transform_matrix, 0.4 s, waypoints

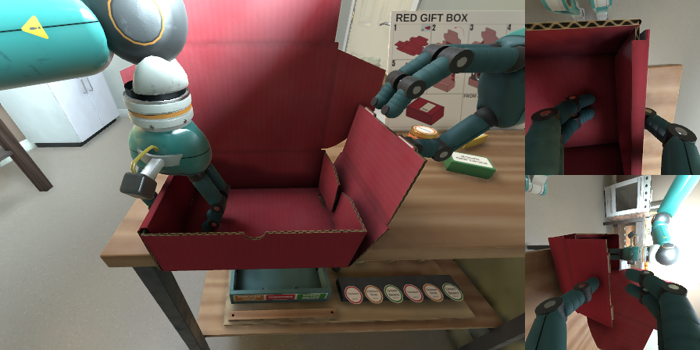R 392 -161 163, 5 92 -40, 2 40 92, 36, tips 0 -27 146, 12 25 147, -12 26 147. L 413 90 22, 2 6 -100, 16 99 6, 50, tips 0 34 145, 12 -33 147, -12 -33 147. Base. Head -4 37. Camera 194 -6 254, 80 -6 -60, -7 -100 0
right matrix: -0.998 0.017 0.053 0.392 0.055 0.399 0.915 -0.161 -0.005 0.917 -0.399 0.163; gripper: 0.036; thumb: 0.000 -0.027 0.146; index: 0.012 0.025 0.147; middle: -0.012 0.026 0.147
left matrix: -0.987 0.159 0.019 0.413 0.160 0.985 0.059 0.090 -0.009 0.061 -0.998 0.022; gripper: 0.050; thumb: 0.000 0.034 0.145; index: 0.012 -0.033 0.147; middle: -0.012 -0.033 0.147
base: 0.000 0.000 0.000
head: -0.070 0.646

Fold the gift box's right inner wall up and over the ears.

right matrix: -0.998 0.006 0.055 0.395 0.055 0.283 0.958 -0.115 -0.010 0.959 -0.283 0.161; gripper: 0.035; thumb: 0.000 -0.025 0.145; index: 0.012 0.026 0.147
left matrix: -0.988 0.155 0.017 0.412 0.155 0.985 0.075 0.091 -0.005 0.077 -0.997 0.013; gripper: 0.056; index: 0.012 -0.044 0.148; middle: -0.012 -0.035 0.148
